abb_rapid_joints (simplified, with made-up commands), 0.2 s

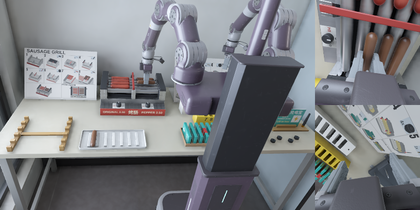R joints 0 27 32 80 0 41 -60, 494 -185 1101, 1 0 -100, 87 -50 1, 94. L joints 17 41 40 71 0 29 74, 470 312 974, 0 0 -100, 100 1 0, 21. Torso joints 885. Base. Camera -786 457 1610, 83 -16 -53, -12 -99 10
T_ROB_R: MoveAbsJ [-0.4,26.6,31.6,80.1,-0.1,41.3,-59.5], v10, fine, tool0;
T_ROB_R: g_MoveTo 94.0;
T_ROB_L: MoveAbsJ [16.7,41.0,39.5,70.9,-0.2,28.7,73.8], v10, fine, tool0;
T_ROB_L: g_MoveTo 21.2;
Set_torso [884.7];
Set_base [0.0,0.0,0.0];

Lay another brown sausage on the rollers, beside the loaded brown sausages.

T_ROB_R: MoveAbsJ [-0.4,26.5,31.6,80.2,-0.1,41.2,-59.5], v10, fine, tool0;
T_ROB_L: MoveAbsJ [16.7,43.1,39.8,69.7,-0.2,27.4,73.8], v80, fine, tool0;
T_ROB_L: g_MoveTo 18.2;
